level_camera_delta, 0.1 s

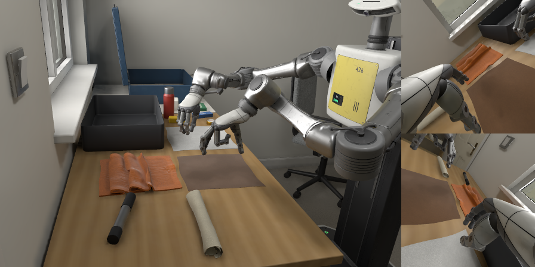R -25 468 1242, -5 100 -7, -52 -8 -85, 26, tips 15 29 134, 26 71 135, 7 72 135, -11 43 71. L 92 431 977, 0 100 -1, 99 0 14, 104, tips 9 10 133, 26 -113 135, 6 -113 135, -11 -44 72. Base. Camera 551, 2 36 93, 100 -5 0

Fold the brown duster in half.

R503500497500503499501t500500500i500501500m500501500r500500500 L501503499500500500493t500494502i500505502m500504500r500500500 B500500500
